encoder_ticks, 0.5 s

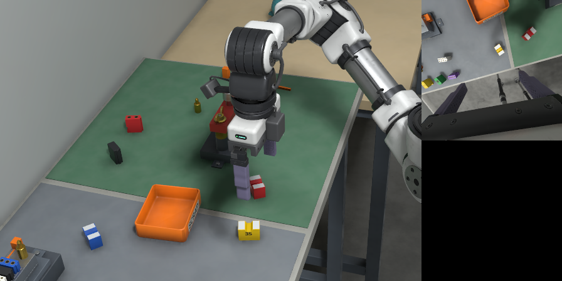R joints 39 115 -55 118 -50 105 -87, 515 166 203, 0 0 -100, 0 -100 0, 110. Torso joints 543. Base. Camera 167 994 932, 37 -71 -59, -91 -40 -8
2495,3361,1422,3395,1480,3237,1057,110,543,0,0,2048

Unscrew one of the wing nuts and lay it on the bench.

2610,3350,1404,3365,1455,3250,1146,48,543,0,0,2048
